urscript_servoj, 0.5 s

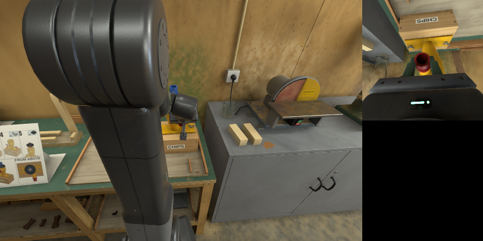R joints 20 11 109 14 21 -19, 471 -196 280, 63 -14 -76, 22 98 1, 36. Torso joints 494. Base. Camera -86 -25 729, 76 -23 -60, -29 -96 0
servoj([0.3502, 0.1860, 1.9020, 0.2520, 0.3652, -0.3316])
rq_move(172)
set_torso([0.494])
set_base([0.000, 0.000, 0.0000])

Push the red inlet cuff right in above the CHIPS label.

servoj([0.5009, 0.2297, 1.7546, 0.5904, 0.6842, -0.5886])
rq_move(195)
set_base([0.000, 0.000, -0.0001])
